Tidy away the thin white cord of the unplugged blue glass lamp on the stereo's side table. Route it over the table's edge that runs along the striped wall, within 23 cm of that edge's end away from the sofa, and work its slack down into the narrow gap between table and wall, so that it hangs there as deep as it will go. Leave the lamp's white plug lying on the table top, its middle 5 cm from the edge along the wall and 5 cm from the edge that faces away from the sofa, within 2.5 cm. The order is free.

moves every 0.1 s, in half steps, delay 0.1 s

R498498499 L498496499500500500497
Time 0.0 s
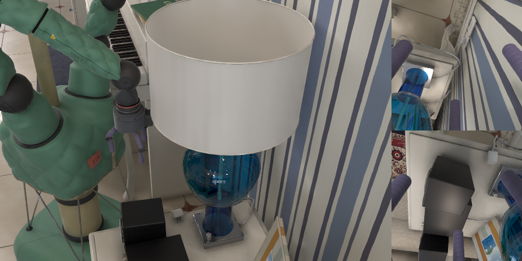C536 R460691491500600500548500588102e387581489 L523689563500600500548500588102e463583609

R493498497 L495500496500498500500
R485498494 L491508490498494499494
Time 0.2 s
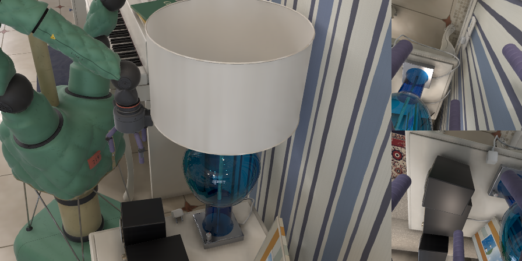C536 R460691491500600500548500588102e387581489 L523689563500600500548500588102e463583609

R468496487 L481522477499484497500
R448496479 L467536463497474497496
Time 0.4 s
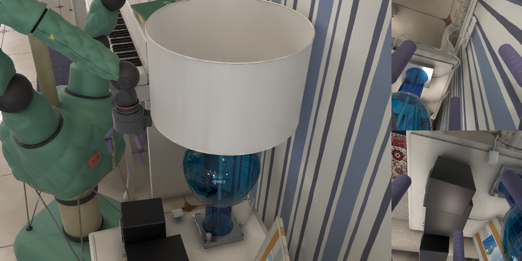C536 R459691490500600500548500588102e387581488 L522690562500600500546500589096e463583609

R425496467 L456552448496466494500
R402498458 L448562436494458493496
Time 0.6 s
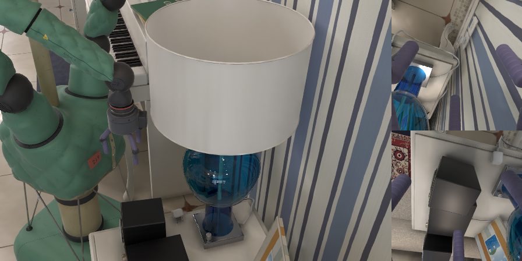C536 R455691488500600500548500588102e384580488 L520693559501600499539500592092e464583608

R388498451 L444570430494454493500
R380498449 L441572427494452493496
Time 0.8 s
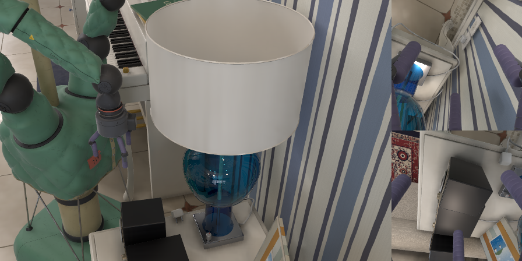C536 R447691485500600500548500588102e377579488 L516699554503600498528501596088e464584605

R386496452 L439574426494452493500
R399496457 L440574424492450493497
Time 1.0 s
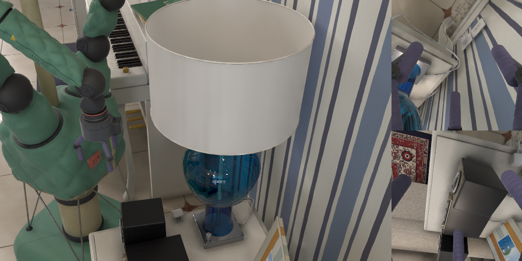C536 R438691481501600500547499588102e369579489 L511705548505600498515502599083e466586602

R420498468 L440574424492450493500
R443498477 L442574425491450494496
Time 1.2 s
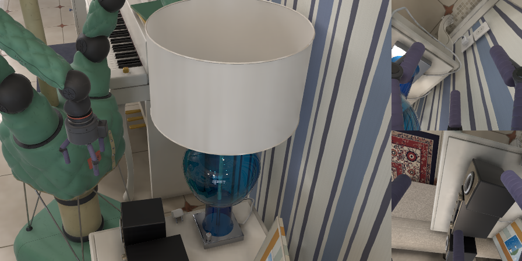C536 R430691477501600500548499588102e362578491 L507711542507600497502503600080e467588597

R465498486 L441574427491450494500
R481496493 L441576427491450494496
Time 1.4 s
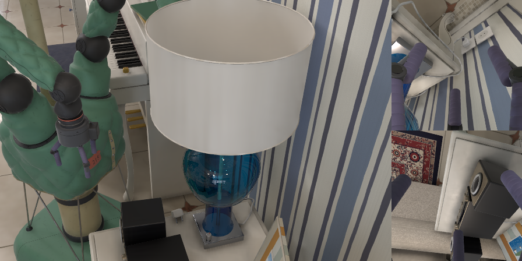C536 R425691475500600500548499588102e358578493 L502717536510599496488505599076e468590591

L441574427492450493500
L439574428492450493496
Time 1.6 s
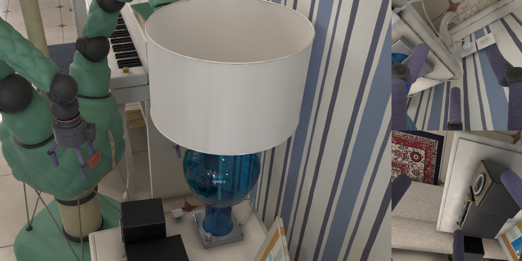C536 R424691475500600500548500588102e357578494 L498723530512599496475507597072e469594585

R497498501 L441574427492450493500
L442574425492452493500
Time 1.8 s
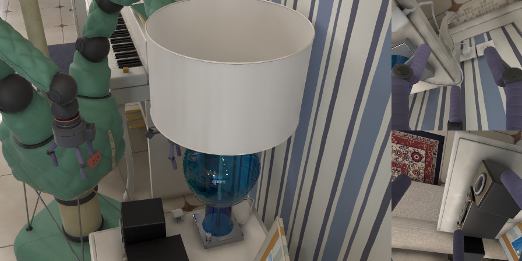C536 R424691475500600500548500588102e356578494 L493729524514599496462509592068e468598579

L452572422494456493500
L465566415493464495500
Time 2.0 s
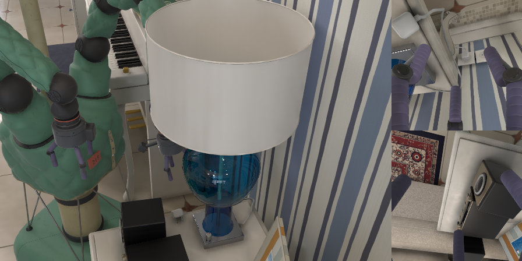C536 R424691475500600500548500588102e356578494 L488736518517599497450511586068e467603572

L486554412495474496500
L503542413
